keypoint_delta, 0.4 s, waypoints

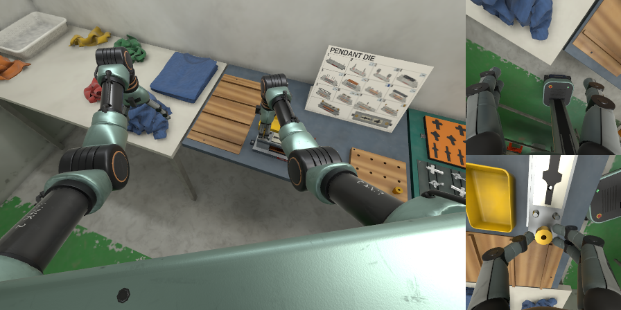R 130 690 519, 0 100 0, -17 0 -99, 29, tips 0 -24 145, 12 22 147, -12 23 146. L -318 589 496, 0 100 0, 99 0 14, 126, tips 0 75 145, 12 -74 147, -12 -74 147. Base. Camera 807, 0 87 50, 100 0 0

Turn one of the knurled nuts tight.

R500501500494500494505500504t500505500i500495500m500496500 L500500500 B500500500
